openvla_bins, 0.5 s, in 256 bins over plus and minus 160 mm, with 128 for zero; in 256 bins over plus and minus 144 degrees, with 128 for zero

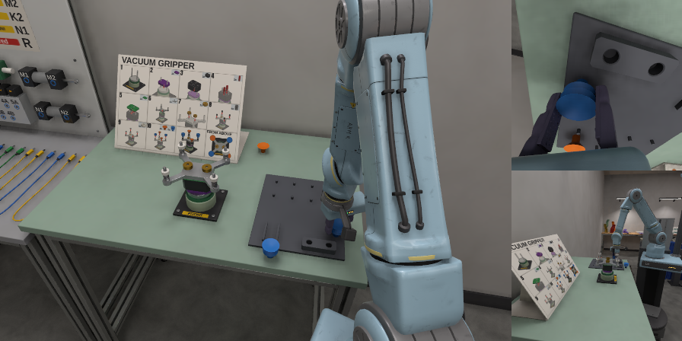R 181 140 813, -1 78 63, -95 18 -25, 38. Base. Camera 651, 2 -78 -62

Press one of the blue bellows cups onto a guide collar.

119 110 120 128 128 128 104 128 128 128
